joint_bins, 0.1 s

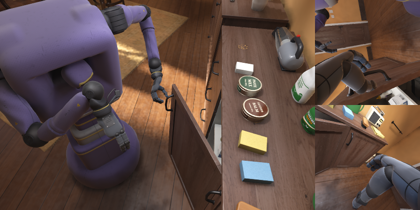R joints 54 -4 -57 105 6 -112 59, 474 42 447, -1 0 -100, 100 0 -1, 83, tips 17 -11 104, 26 92 107, 7 92 107. L joints -59 49 11 120 18 10 -50, 269 390 260, 76 27 -59, -34 94 0, 37, tips 16 -14 105, 26 -66 107, 7 -66 107. Torso joints 289. Camera 890 -48 1111, -54 35 -77, 55 83 -1

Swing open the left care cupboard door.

128 128 128 128 128 128 128 255 128 128 128 128 128 128 128 128 128 121 130 132 125 127 136 129 113 128 128 128 128 128 128 128 128 128 128
